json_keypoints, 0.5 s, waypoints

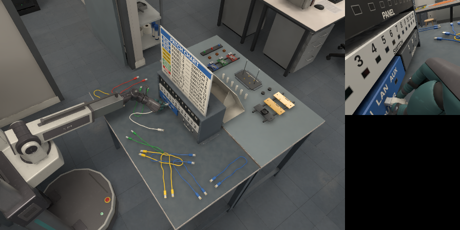R 825 -233 62, 76 -19 -62, -25 -97 0, 0, tips 15 37 123, 16 59 122, 7 33 70, -8 29 64, -17 31 56. Base. Camera 62 -990 1400, 44 40 -80, 67 -74 0
{"arm": {"points": [733.4, -209.8, 136.1, 827.4, -223.3, 62.1, 822.5, -242.7, 62.0], "thumb": [15.1, 36.8, 122.8], "index": [16.3, 58.6, 121.6], "middle": [6.6, 32.7, 69.9], "ring": [-7.8, 29.1, 63.6], "little": [-17.4, 31.4, 56.2]}, "base": [0.0, 0.0, 0.000]}

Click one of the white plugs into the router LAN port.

{"arm": {"points": [726.7, -206.0, 113.8, 834.4, -222.4, 62.5, 829.1, -241.6, 61.4], "thumb": [22.5, 82.7, 91.8], "index": [25.3, 16.5, 96.6], "middle": [6.6, 32.7, 70.0], "ring": [-8.1, 29.3, 62.5], "little": [-16.2, 31.4, 56.2]}}
